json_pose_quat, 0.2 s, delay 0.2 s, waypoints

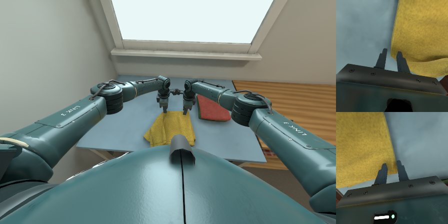R 572 -63 38, -3 6 -100, 100 1 -3, 27. L 572 66 42, -4 -4 -100, -100 -1 4, 27. Base. Head 5 52. Camera 104 7 616, 61 5 -79, 9 -100 0
{"right": {"position": [0.572, -0.063, 0.038], "rotation": [0.031, -0.703, -0.711, -0.009], "gripper": 0.027}, "left": {"position": [0.572, 0.066, 0.042], "rotation": [0.028, 0.712, -0.702, 0.002], "gripper": 0.027}, "base": [0.000, 0.000, 0.000], "head": [0.088, 0.907]}

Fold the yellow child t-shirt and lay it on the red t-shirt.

{"right": {"position": [0.572, -0.063, 0.046], "rotation": [0.029, -0.702, -0.711, -0.010], "gripper": 0.028}, "left": {"position": [0.572, 0.065, 0.050], "rotation": [0.025, 0.711, -0.702, 0.004], "gripper": 0.029}}
